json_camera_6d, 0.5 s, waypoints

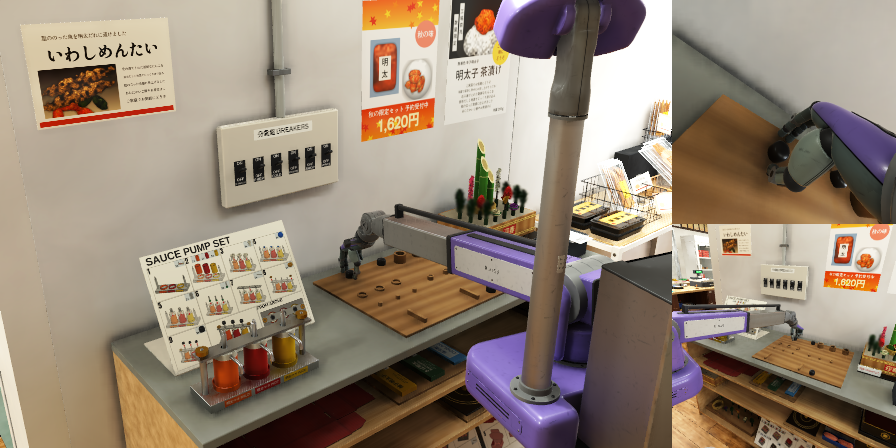R 44 152 2109, 0 93 36, -52 -31 80, 43, tips 15 18 122, 23 76 123, 6 77 123, -9 31 78, -19 32 70. Base. Camera 925, 0 -93 -36
{"arm": {"position": [0.044, 0.152, 2.109], "rotation": [-0.856, 0.189, -0.481, -0.517, -0.306, 0.800], "gripper": 0.043, "thumb": [0.015, 0.018, 0.122], "index": [0.023, 0.076, 0.123], "middle": [0.006, 0.077, 0.123], "ring": [-0.009, 0.031, 0.078], "little": [-0.019, 0.032, 0.070]}, "base": [0.000, 0.000, 0.000]}

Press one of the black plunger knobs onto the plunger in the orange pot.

{"arm": {"position": [0.044, 0.152, 2.109], "rotation": [-0.856, 0.189, -0.481, -0.517, -0.306, 0.800], "gripper": 0.026, "thumb": [0.015, 0.026, 0.122], "index": [0.023, 0.069, 0.123], "middle": [0.006, 0.066, 0.123], "ring": [-0.008, 0.031, 0.078], "little": [-0.017, 0.033, 0.071]}, "base": [0.000, 0.000, 0.000]}
